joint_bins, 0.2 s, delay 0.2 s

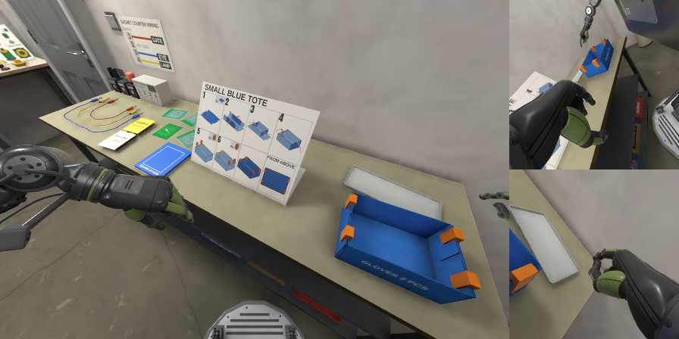R joints 67 124 -87 108 114 -18 -25, 312 -602 124, 28 -10 -95, 95 -9 29, 0, tips 33 78 94, 29 110 121, 5 41 64, -10 37 59, -22 38 54. L joints 108 85 -103 135 -50 52 133, 286 173 169, 1 -25 -97, -8 96 -26, 34, tips 15 -13 124, 15 -81 125, 7 -44 74, -10 -40 66, -21 -39 60. Torso joints 371. Base. Head 0 46. Camera 101 2 521, 70 0 -72, 0 -100 0

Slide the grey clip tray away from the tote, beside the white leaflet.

126 128 130 129 127 129 130 0 128 128 128 128 128 128 128 128 128 128 128 128 128 128 128 128 128 128 127 129 128 126 91 128 128 128 128 128 128 128 128 128 128 128 128 128 128 128 128 128 128 128 128 128
